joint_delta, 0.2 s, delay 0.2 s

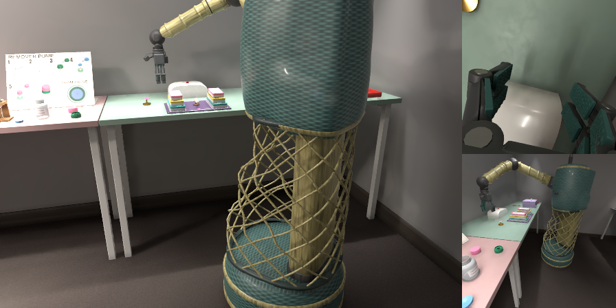R joints 113 25 43 77 -59 -62 -12, 899 -197 903, 1 -1 -100, 74 -68 1, 80. Torso joints 630. Base. Camera -579 1273 1233, 53 -77 -36, -83 -56 -1

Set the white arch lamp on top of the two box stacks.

R497498497499497507501500 B500500500
